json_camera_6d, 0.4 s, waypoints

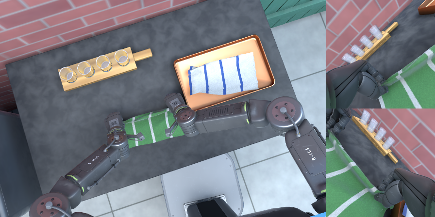R 29 -12 1108, 0 10 99, -49 -87 9, 1, tips 11 30 103, 18 38 104, 4 49 103, -11 39 102, -24 41 92. L -167 50 1103, 0 11 99, 36 93 -10, 1, tips 13 -26 104, 18 -39 104, 6 -39 105, -11 -38 102, -23 -40 92. Base. Camera 1125, 0 -9 -100
{"right": {"position": [0.029, -0.012, 1.108], "rotation": [-0.872, 0.488, -0.048, -0.490, -0.867, 0.091], "gripper": 0.001, "thumb": [0.011, 0.030, 0.103], "index": [0.018, 0.038, 0.104], "middle": [0.004, 0.049, 0.103], "ring": [-0.011, 0.039, 0.102], "little": [-0.024, 0.041, 0.092]}, "left": {"position": [-0.167, 0.050, 1.103], "rotation": [0.934, -0.356, 0.034, 0.357, 0.929, -0.101], "gripper": 0.001, "thumb": [0.013, -0.026, 0.104], "index": [0.018, -0.039, 0.104], "middle": [0.006, -0.039, 0.105], "ring": [-0.011, -0.038, 0.102], "little": [-0.023, -0.040, 0.092]}, "base": [0.000, 0.000, 0.000]}

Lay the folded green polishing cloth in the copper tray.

{"right": {"position": [0.030, -0.014, 1.082], "rotation": [-0.872, 0.488, -0.047, -0.490, -0.867, 0.088], "gripper": 0.000, "thumb": [0.015, 0.048, 0.096], "index": [0.016, 0.027, 0.099], "middle": [0.004, 0.047, 0.103], "ring": [-0.010, 0.038, 0.102], "little": [-0.023, 0.040, 0.092]}, "left": {"position": [-0.167, 0.049, 1.076], "rotation": [0.934, -0.357, 0.034, 0.358, 0.928, -0.100], "gripper": 0.000, "thumb": [0.015, -0.047, 0.096], "index": [0.016, -0.027, 0.099], "middle": [0.005, -0.032, 0.102], "ring": [-0.011, -0.038, 0.102], "little": [-0.023, -0.040, 0.092]}, "base": [0.000, 0.000, 0.000]}
